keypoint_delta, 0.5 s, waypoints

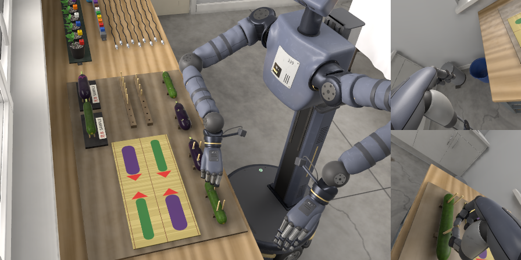R 145 1203 991, 0 99 -10, 2 -10 -99, 0, tips 18 38 106, 19 53 108, 7 44 64, -10 42 58, -22 42 52. L 347 1069 713, 0 100 0, 76 0 65, 96, tips 15 12 123, 21 -106 124, 4 -106 125, -13 -107 122, -28 -104 102. Base. Camera 2042, 4 69 72, 100 -6 0

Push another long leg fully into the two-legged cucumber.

R500515501499501500499501500t504523484i505479483m500501499r499501498l500500499 L500500500 B500500500
